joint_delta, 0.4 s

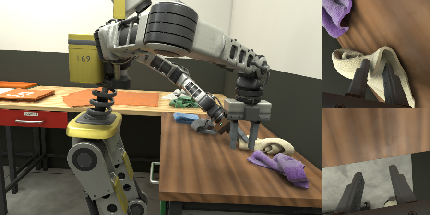R joints 104 64 -115 109 92 -76 -48, 413 -303 938, 0 0 -100, 100 3 0, 40. L joints 59 29 -93 95 11 -45 -53, 532 19 836, 69 -37 -62, -20 73 -65, 22. Torso joints 435. Base. Camera 173 -966 1184, 2 97 -22, 100 -1 5

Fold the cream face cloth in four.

L500499500499500500500490 B500500500
